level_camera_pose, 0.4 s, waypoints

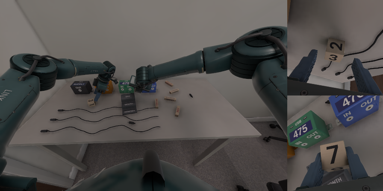R -29 351 471, -14 75 64, 95 28 -12, 38. L -308 409 465, -53 82 -21, 37 0 -93, 63. Base. Camera 477, 0 66 75, 100 0 0
R493588368486575564595528488038 L423602366447582479537500407063 B500500500

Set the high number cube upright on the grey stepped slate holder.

R478595369488576564598501517026
